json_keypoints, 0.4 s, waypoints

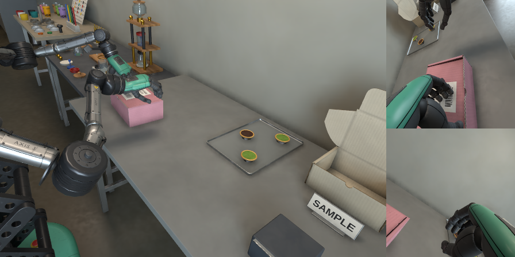R 605 -11 168, 58 1 -82, 82 1 58, 22, tips 15 28 124, 21 65 125, 4 65 125, -12 66 122, -28 68 109. L 559 228 116, -7 14 -99, -50 85 16, 55, tips 15 -12 124, 21 -82 125, 4 -82 125, -12 -82 122, -28 -84 109. Base. Camera 241 -810 594, 48 69 -54, 84 -54 5
{"right": {"points": [535.7, -12.0, 266.1, 587.6, -10.8, 155.9, 621.9, -10.3, 180.0], "thumb": [14.7, 28.3, 124.4], "index": [21.0, 65.0, 125.2], "middle": [4.0, 65.4, 124.7], "ring": [-12.5, 66.2, 121.8], "little": [-27.9, 68.1, 109.5]}, "left": {"points": [568.4, 210.7, 234.3, 540.7, 259.4, 121.7, 578.2, 195.8, 109.9], "thumb": [15.3, -12.2, 124.0], "index": [21.2, -82.0, 125.3], "middle": [4.4, -81.8, 125.2], "ring": [-12.4, -81.8, 121.8], "little": [-27.5, -83.8, 109.4]}, "base": [0.0, 0.0, 0.000]}

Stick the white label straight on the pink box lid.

{"right": {"points": [536.0, -12.2, 265.9, 587.8, -10.9, 155.6, 622.1, -10.4, 179.7], "thumb": [14.4, 28.6, 124.4], "little": [-27.8, 68.3, 109.5]}, "left": {"points": [570.0, 209.6, 224.3, 541.9, 258.3, 111.8, 579.4, 194.6, 99.8], "thumb": [15.4, -12.1, 124.0], "index": [21.2, -81.6, 125.4], "ring": [-12.4, -82.0, 121.8], "little": [-27.5, -84.0, 109.4]}, "base": [0.1, -0.1, 0.000]}
